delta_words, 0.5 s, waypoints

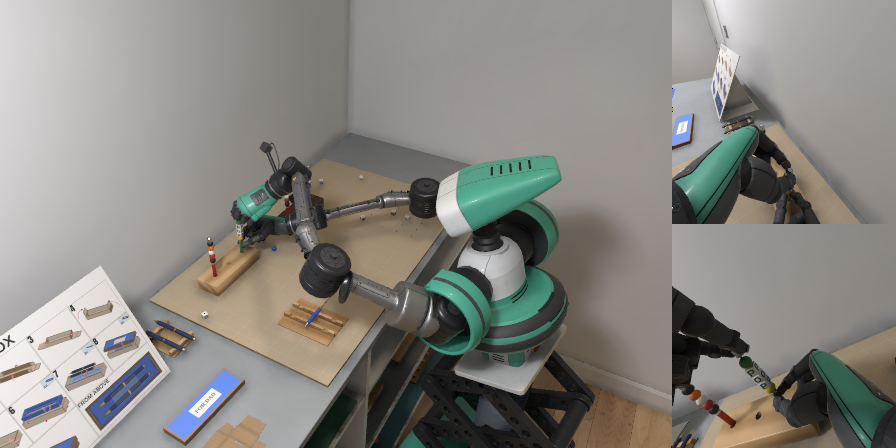R -257 1017 1320, -71 38 -60, -65 -1 76, 0, tips 15 37 124, 16 54 125, 7 45 63, -10 43 56, -22 42 51. L -258 915 1309, -41 81 41, 71 0 71, 1, tips 16 -35 124, 16 -56 126, 6 -45 63, -10 -43 56, -22 -42 51. Base. Camera 1092, 0 58 81, 100 -1 0

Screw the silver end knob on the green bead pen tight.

R left 1 down 1 near 1 open 1t503523490i505479490m500500500r500500500l501499501 L right 14 up 18 near 12 tipaway 0 close 1t499490496i502512495m500500501r501500500l501501501 B500500499
